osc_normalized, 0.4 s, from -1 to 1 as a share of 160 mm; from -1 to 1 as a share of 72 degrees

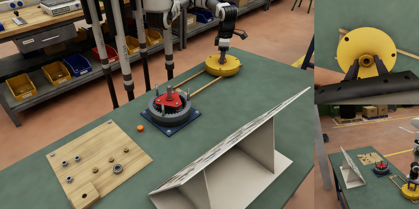R 470 204 58, 0 0 -100, 53 -85 0, 44. Base. Camera 1041 -651 591, -63 46 -63, 64 76 -8

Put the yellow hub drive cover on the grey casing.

[0.020, -0.100, 0.333, 0.000, 0.000, 0.000, 0.42, 0.000, 0.000, 0.000]
